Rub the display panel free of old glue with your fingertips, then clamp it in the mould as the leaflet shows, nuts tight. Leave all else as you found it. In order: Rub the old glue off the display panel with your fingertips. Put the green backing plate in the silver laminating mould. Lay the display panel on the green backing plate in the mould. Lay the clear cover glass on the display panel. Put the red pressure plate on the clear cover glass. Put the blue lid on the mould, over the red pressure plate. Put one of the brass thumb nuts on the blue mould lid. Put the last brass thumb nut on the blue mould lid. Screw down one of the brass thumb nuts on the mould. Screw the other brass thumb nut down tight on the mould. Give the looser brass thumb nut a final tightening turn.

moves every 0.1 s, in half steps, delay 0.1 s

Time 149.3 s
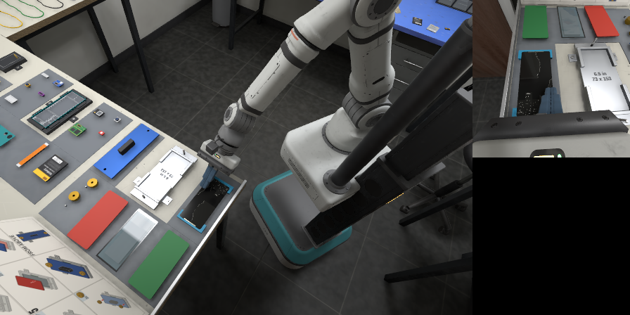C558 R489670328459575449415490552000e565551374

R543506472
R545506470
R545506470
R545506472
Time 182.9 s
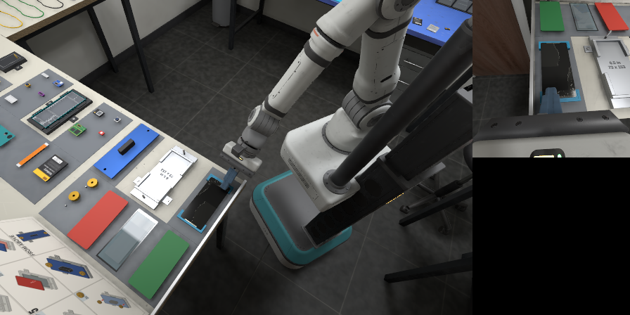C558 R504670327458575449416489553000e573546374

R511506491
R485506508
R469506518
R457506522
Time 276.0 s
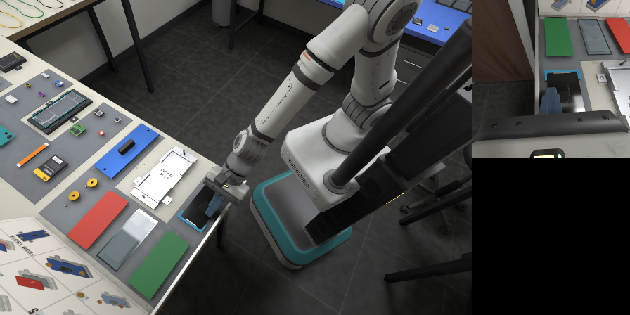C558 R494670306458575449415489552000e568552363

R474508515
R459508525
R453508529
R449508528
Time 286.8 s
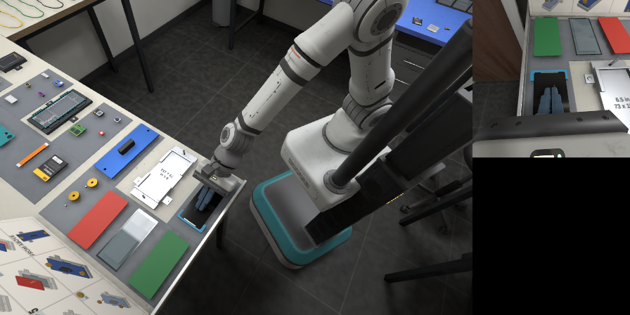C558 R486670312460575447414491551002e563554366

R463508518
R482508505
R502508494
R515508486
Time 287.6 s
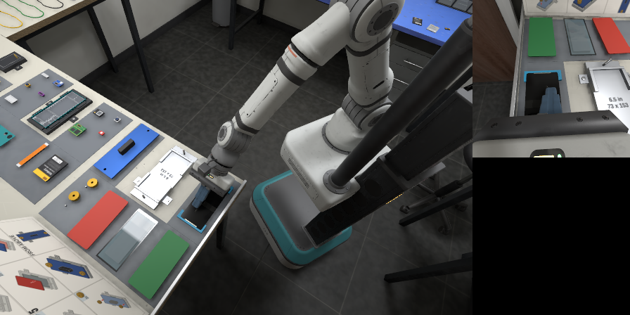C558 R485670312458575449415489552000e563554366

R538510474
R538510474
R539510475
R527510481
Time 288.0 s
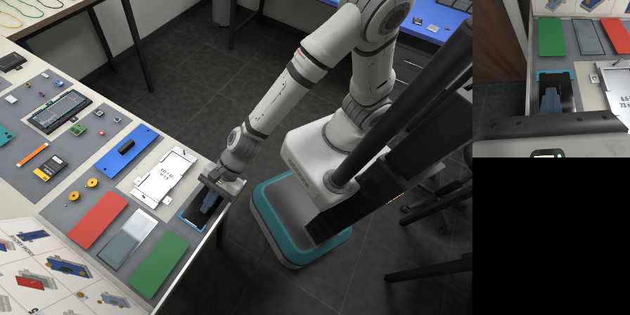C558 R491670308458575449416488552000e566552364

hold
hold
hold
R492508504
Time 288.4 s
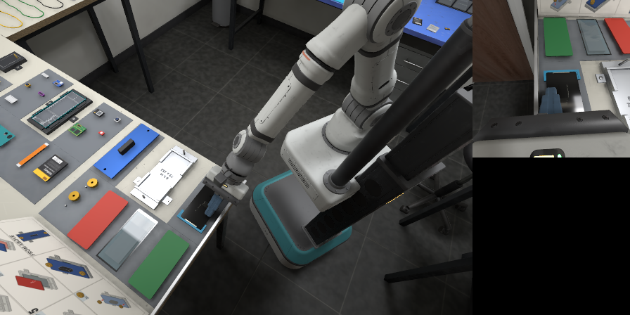C558 R494670306458575449416488552000e567552363

R477508514
R464508522
R456508526
R449508528
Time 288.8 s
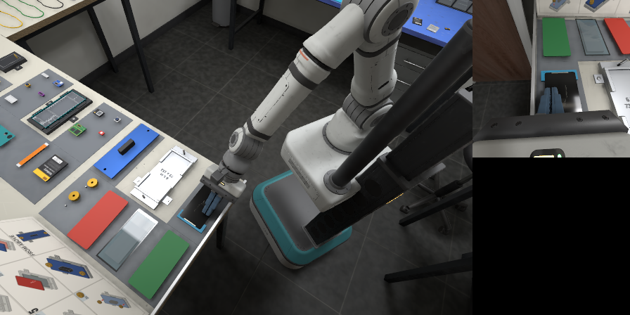C558 R492670308460575448415490551003e566552364

R447508527
R448508525
R455508522
R480508510
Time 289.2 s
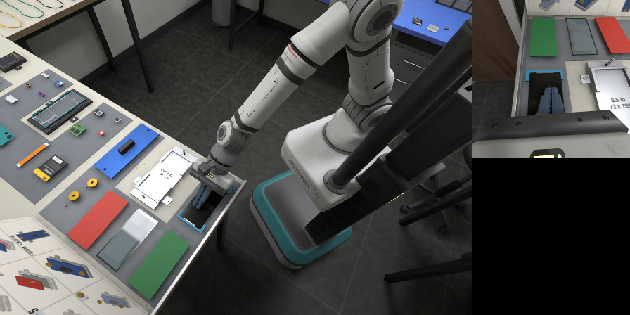C558 R484670313461575447414491551002e561554367

R511508497
R531508489
R540508486
R545508483
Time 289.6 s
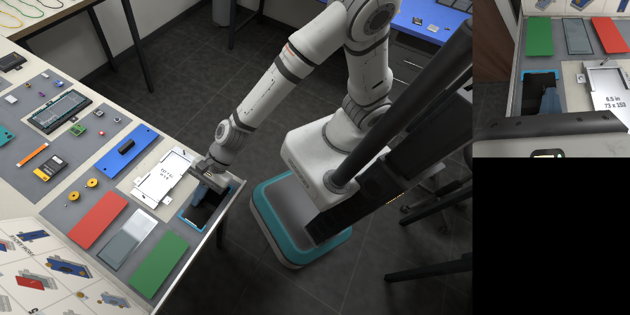C558 R484670314459575448415489552000e562554367

R548508482
R546508481
R543508482
R543508484
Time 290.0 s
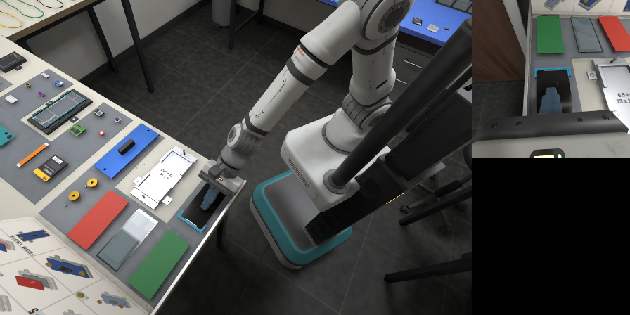C558 R491670311458575449415489552000e566552365

R538508487
R514510496
R491508508
R476508516
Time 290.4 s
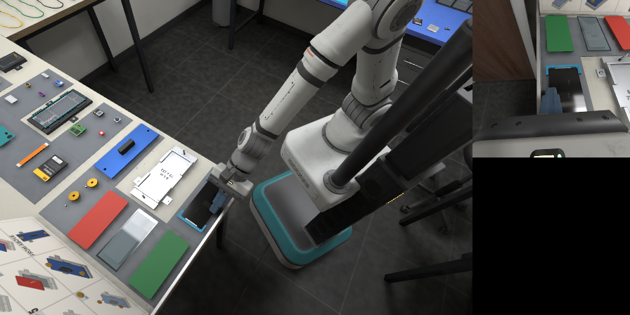C558 R497670309458575449416488552000e569550365

R464508522
R461508523
R457508524
R454508525
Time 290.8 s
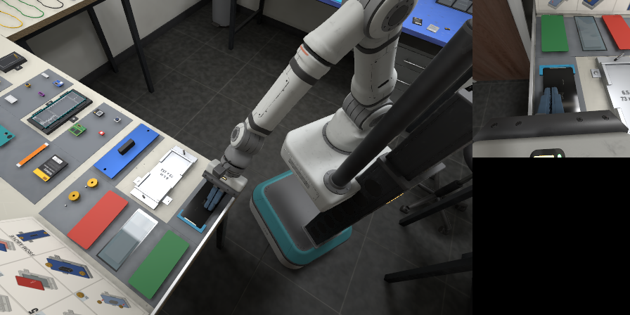C558 R493670312460575447415490551003e566552366

R452508525
R452508525
R457508522
R478508510
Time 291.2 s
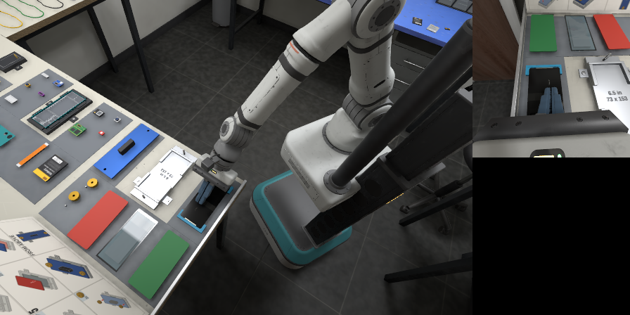C558 R486670316460575447415491551002e563553368

R504508493
R522508484
R533508477
R539508475
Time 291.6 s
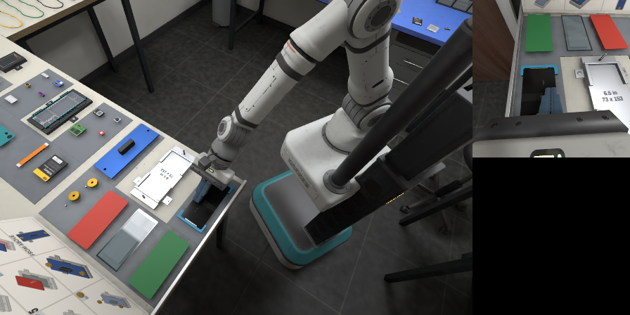C558 R485670316459575448415489552000e563553368

R542508473
R540508473
R539510475
R539510475
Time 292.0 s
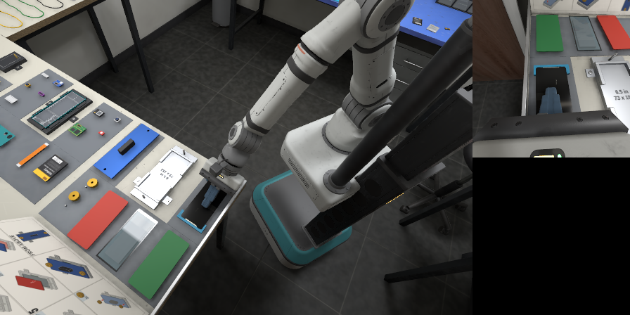C558 R491670312458575449416488552000e567551366

R535510475
R514510490
R487508507
R470508516
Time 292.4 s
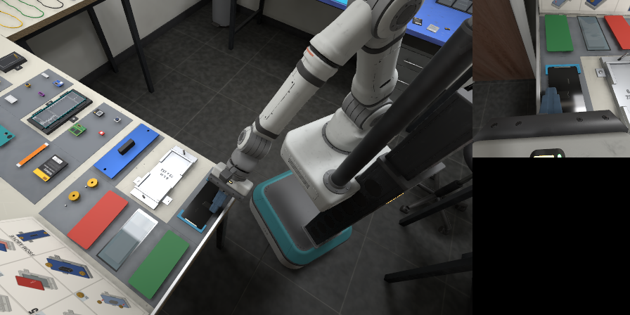C558 R497670309458575449416488552000e569550365

R462508521
R459508523
R454508525
R454508525
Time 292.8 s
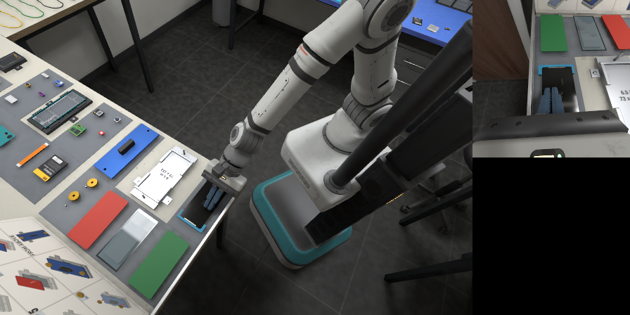C558 R492670312460575448415490551003e566552366

R452508525
R455508522
R460508519
R479508508
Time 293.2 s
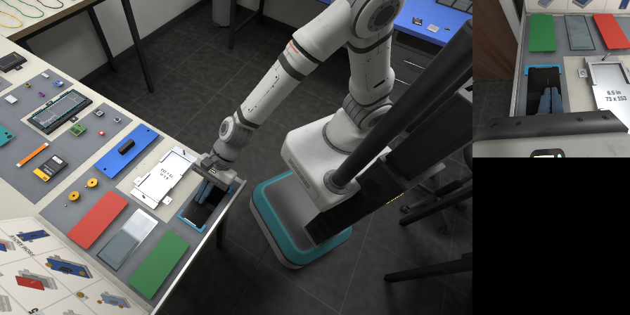C558 R485670316460575447414491551002e562553368

R500508494
R515508486
R528508479
R533508477
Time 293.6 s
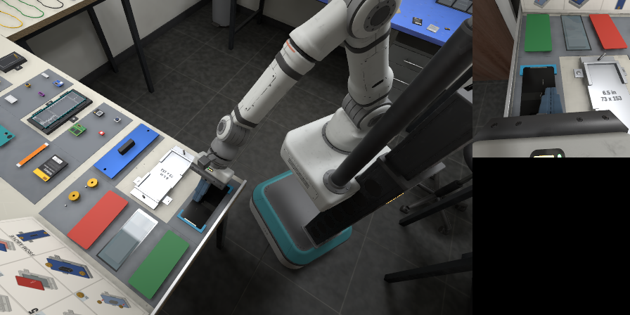C558 R484670317459575448415489552000e562553368

R538508474
R538508474
R538508474
R539510475
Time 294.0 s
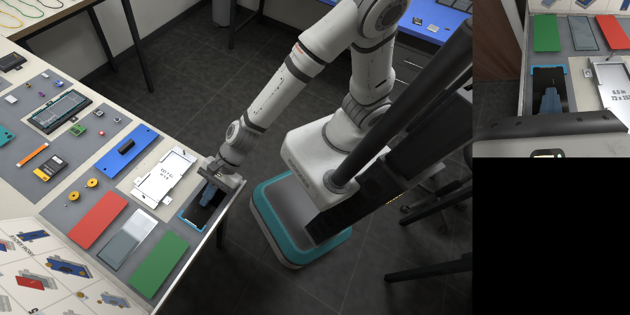C558 R490670313458575449416488552000e566552367

R537510476
R529510482
hold
hold
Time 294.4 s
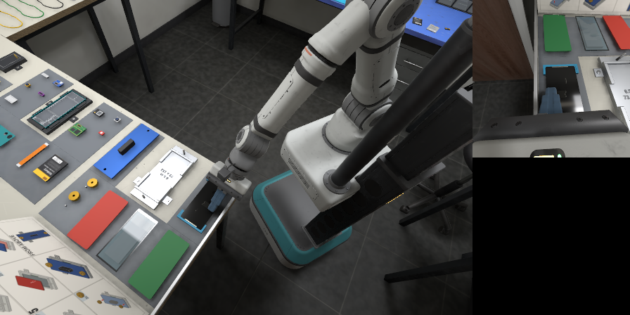C558 R496670310458575449416488552000e569550365

R504508495
hold
hold
R488508505
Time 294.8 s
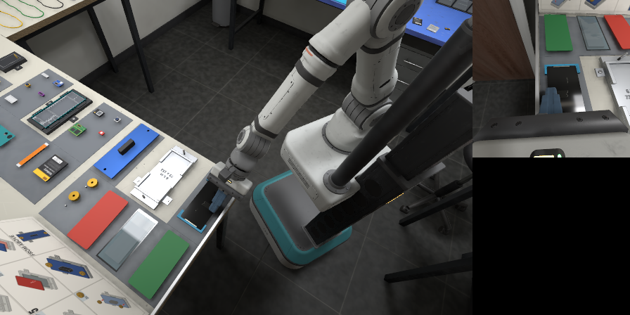C558 R496670310458575449415488552000e569550365

R473508512
R460508521
R454508525
R450508526
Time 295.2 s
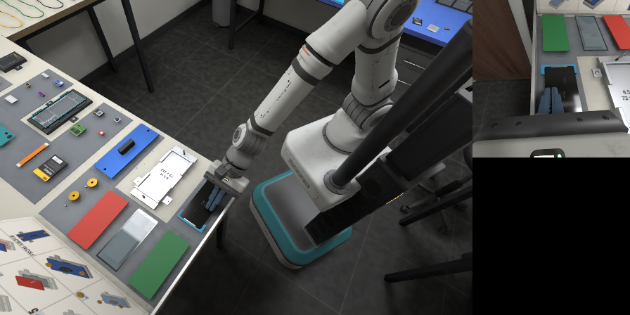C558 R494670311460575448415490551002e567551366

R448508525
R448508525
R453508523
R479508508
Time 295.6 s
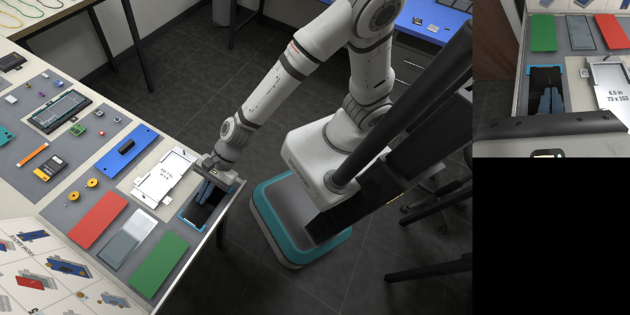C558 R486670316460575447414491551002e563553368

R505508491
R523508480
R534508473
R538508472
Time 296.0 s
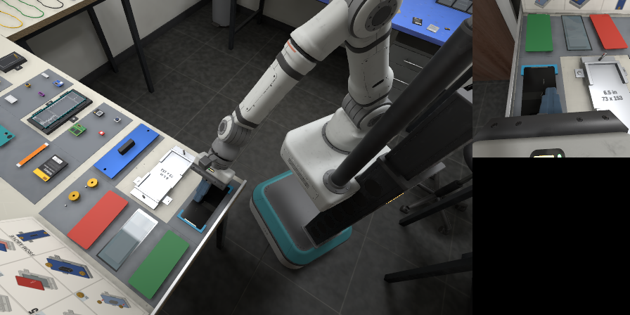C558 R485670317459575448415489552000e563553368

R540508473
R539508475
R539508475
R538508474
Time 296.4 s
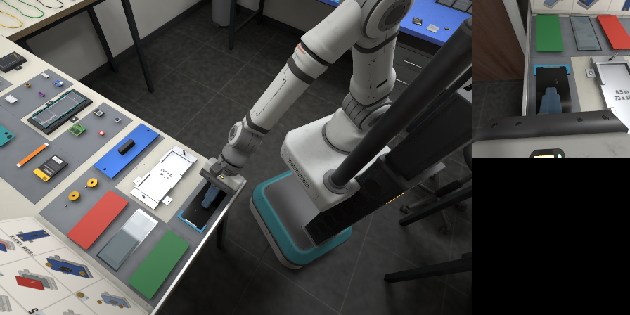C558 R492670312458575449416488552000e567551366

R534508477
R516508490
R492508504
R475508513
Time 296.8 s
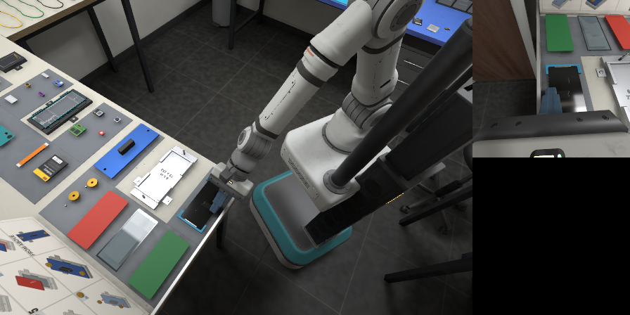C558 R497670309458575449415488552000e569550365

R464508520
R459508523
R457508524
R452508525
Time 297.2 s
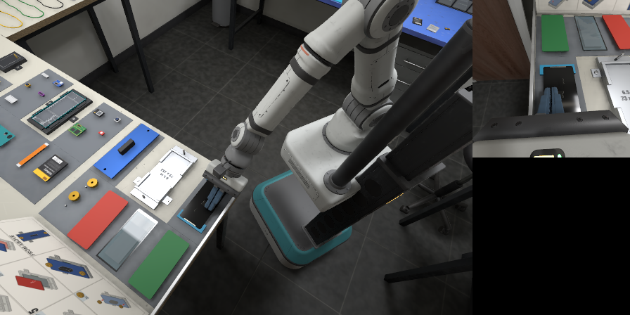C558 R493670312460575447415490551003e566551366

R455508523
R453508523
R455508523
R474508510
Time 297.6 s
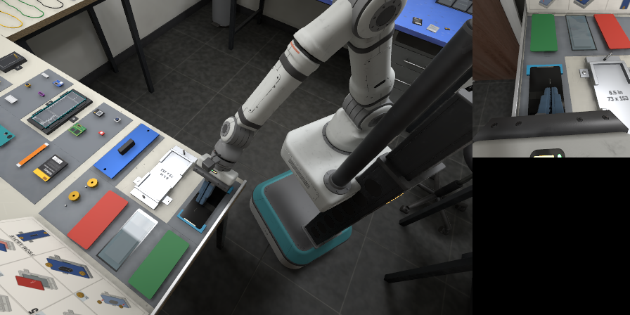C558 R486670316460575447414491551003e563553368

R502508492
R521508481
R533508475
R538508474
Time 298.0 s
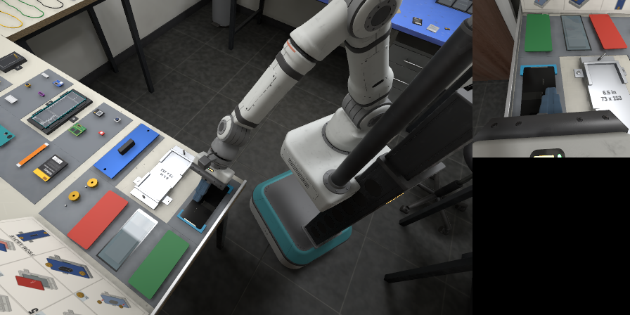C558 R485670317459575448415489552000e563553368

R540508473
R540508473
R540508473
R542508473
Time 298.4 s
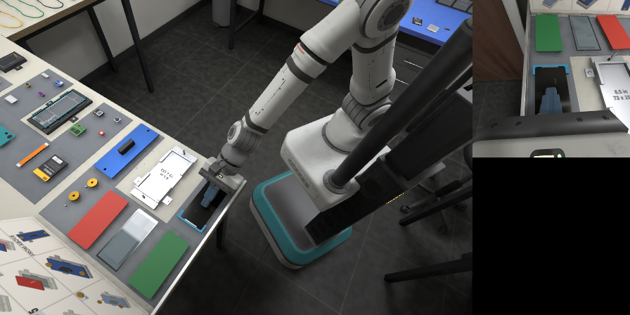C558 R491670313458575449416488552000e566551366

R537508476
R514508490
R486508506
R470508516
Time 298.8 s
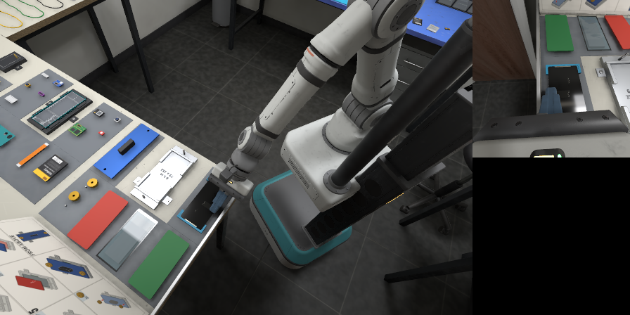C558 R497670309458575449415488552000e569550365

R462508521
R459508523
R456508526
R454508525
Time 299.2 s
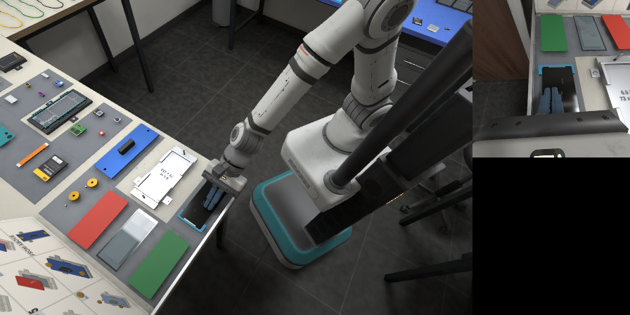C558 R492670312460575448415490551002e566552366

R453508523
R453508521
R460508519
R482508505
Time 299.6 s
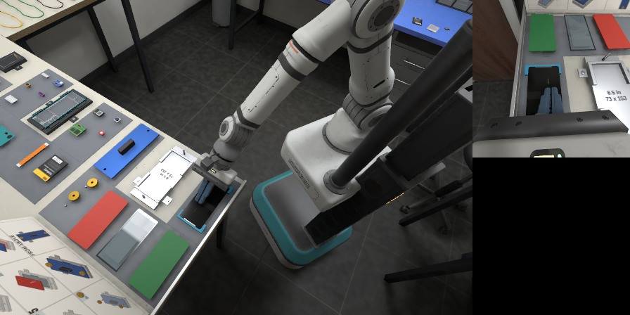C558 R485670317460575447415491551002e562553368

R507508492
R523508482
R533508475
R536508474
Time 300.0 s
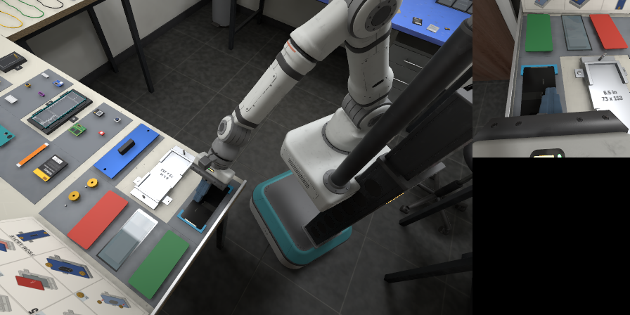C558 R485670317459575448415489552000e563553368

R538508474
R537508476
R536508478
R534508477
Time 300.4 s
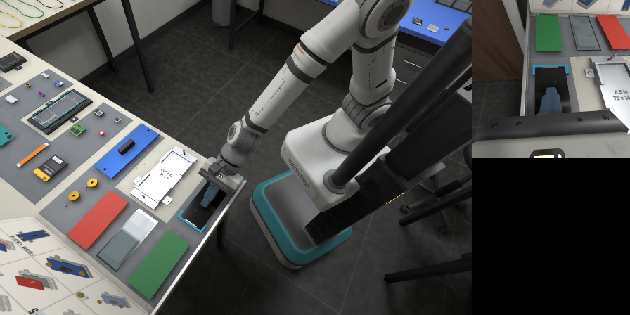C558 R491670313458575449416488552000e566551366

R532508479
R522508484
hold
hold
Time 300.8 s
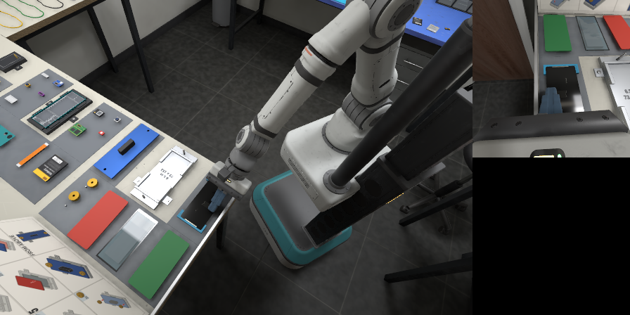C558 R496670310458575449416488552000e569550365

hold
R490508505
R475508513
R460508521
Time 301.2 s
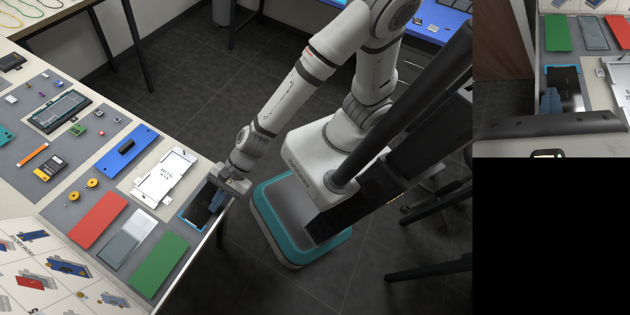C558 R496670310459575448415489552001e568551365

R454508525
R450508526
R450508526
R450508526
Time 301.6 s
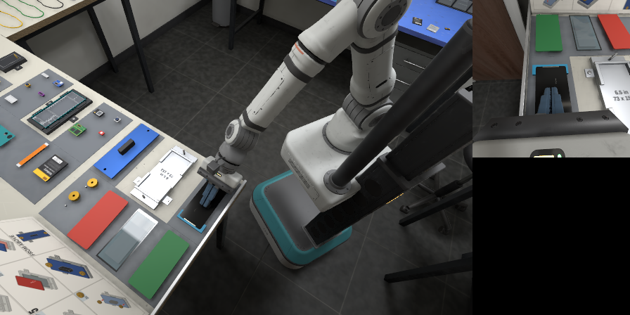C558 R489670314460575448415490551002e565552367

R453508523
R476508509
R502508492
R523508480
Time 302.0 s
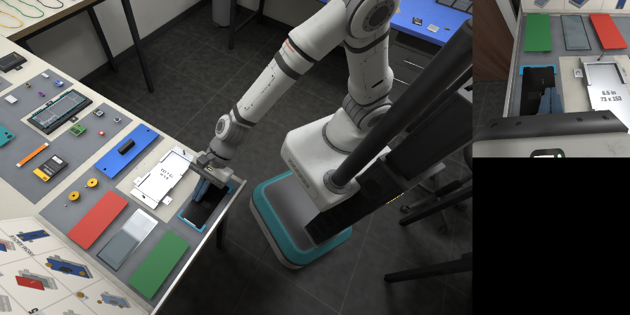C558 R484670318460575448415490551000e562554369

R534508473
R538508472
R540508473
R540508473
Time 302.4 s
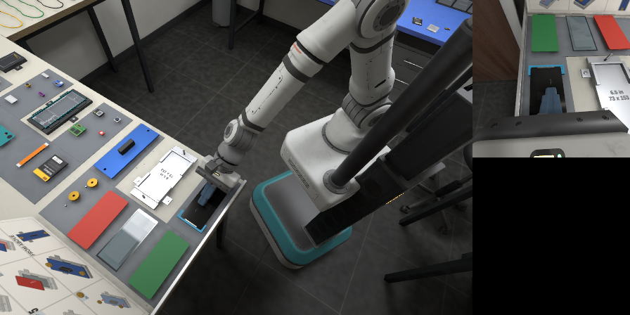C558 R489670314458575449416488552000e565552367

R539508475
R539508475
R534508477
R511508491
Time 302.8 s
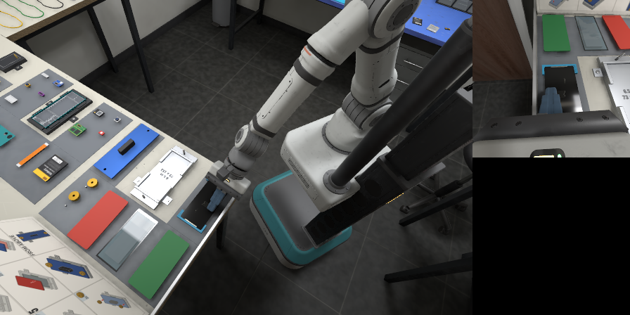C558 R496670310458575449416488552000e568551365

R483508507
R467508517
R459508523
R459508525
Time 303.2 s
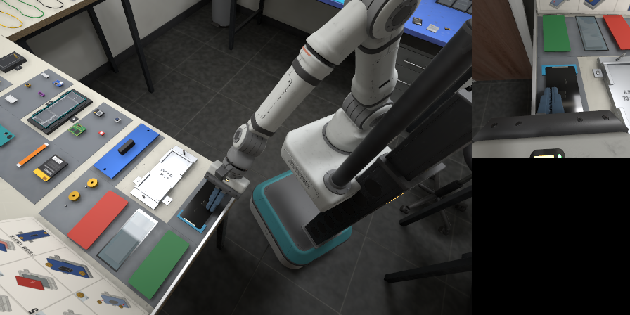C558 R494670311459575448415490551002e567551365

R454508525
R455508523
R455508523
R455508522
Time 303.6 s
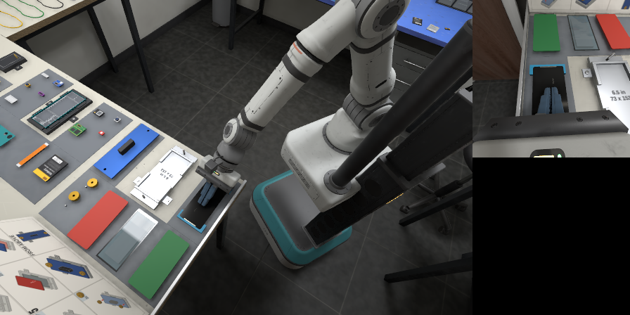C558 R488670315460575448415490551002e564552367

R463508518
R481508507
R502508494
R520508483
